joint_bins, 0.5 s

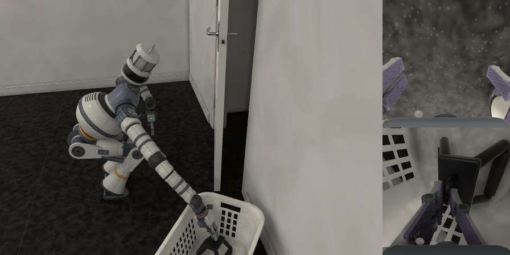R joints 98 59 79 32 -46 -25 83, 509 -645 153, 39 -18 -90, -69 58 -42, 10. L joints 146 84 28 135 -134 -54 65, 281 330 214, 0 0 -100, 0 -100 0, 120. Torso joints 14. Camera 183 -1819 1533, 15 84 -52, 98 -18 -1

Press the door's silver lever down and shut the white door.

128 128 128 128 128 128 128 84 128 128 128 128 128 128 128 255 128
